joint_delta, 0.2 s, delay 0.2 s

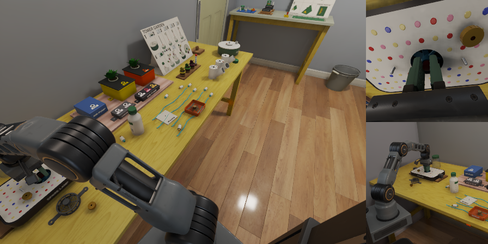R joints -25 40 72 0 67 12, 565 232 54, 1 0 -100, -22 98 0, 13. Torso joints 289. Base. Camera -6 105 588, 49 -53 -69, -73 -68 0

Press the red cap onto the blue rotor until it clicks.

R500516503500486500493 T499 B500500500
